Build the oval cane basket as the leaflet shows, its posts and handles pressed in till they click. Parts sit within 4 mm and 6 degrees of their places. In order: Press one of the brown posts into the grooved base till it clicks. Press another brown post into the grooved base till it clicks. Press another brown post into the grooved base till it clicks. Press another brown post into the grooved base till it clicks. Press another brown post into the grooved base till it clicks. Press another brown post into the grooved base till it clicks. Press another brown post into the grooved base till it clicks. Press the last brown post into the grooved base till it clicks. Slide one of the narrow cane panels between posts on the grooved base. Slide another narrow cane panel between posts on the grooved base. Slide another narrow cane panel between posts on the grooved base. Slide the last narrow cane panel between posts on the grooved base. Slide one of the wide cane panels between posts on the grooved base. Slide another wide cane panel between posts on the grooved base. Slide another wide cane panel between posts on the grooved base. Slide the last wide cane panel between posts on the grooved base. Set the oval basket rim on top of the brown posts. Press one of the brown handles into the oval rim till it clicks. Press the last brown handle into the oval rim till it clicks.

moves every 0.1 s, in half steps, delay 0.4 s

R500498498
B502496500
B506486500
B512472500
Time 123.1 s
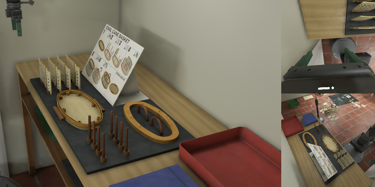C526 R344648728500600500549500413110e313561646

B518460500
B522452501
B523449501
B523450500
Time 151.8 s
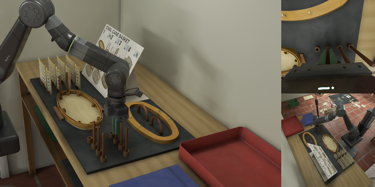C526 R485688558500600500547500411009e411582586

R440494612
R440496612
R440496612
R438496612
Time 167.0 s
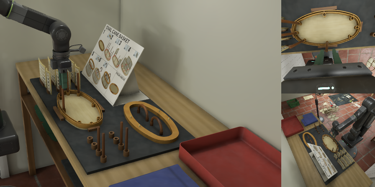C526 R427665610500600500546500411028e349558598

R591512409
R591512409
R593510409498500498500
R591510409
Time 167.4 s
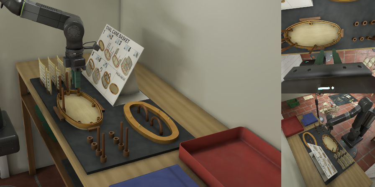C526 R444659593499600501546501411028e362560599

R591510408
R589510410
R580514420
R567518433
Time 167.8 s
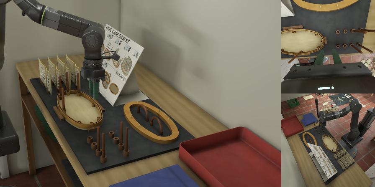C526 R465661573499600501546501411028e383566594

R541524459
R515528483
R502518496
hold
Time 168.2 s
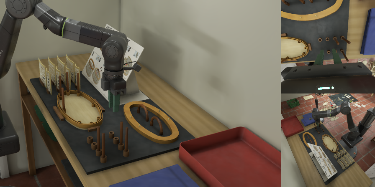C526 R484664554499600500546501411028e402576585

hold
hold
hold
hold
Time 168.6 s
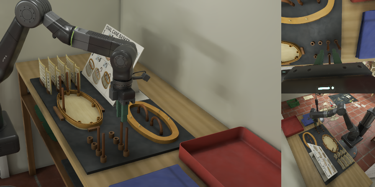C526 R490669548500600500546500411028e409582582

R496496502
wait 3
R498530502
R498562502
R498584502
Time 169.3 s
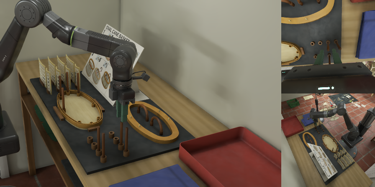C526 R490669548500600500546500411028e409581582

R496588502
R496570502
R496544500
R498520500
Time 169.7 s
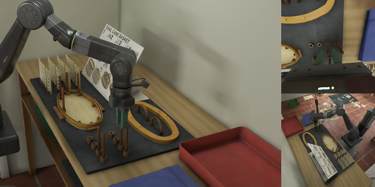C526 R490678548500600500546500411028e411583582

hold
hold
hold
R498496502500500500472
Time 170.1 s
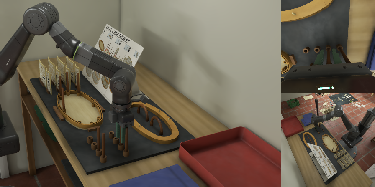C526 R490692548500600500546500411028e416587581

hold
R496498500
hold
R498498500
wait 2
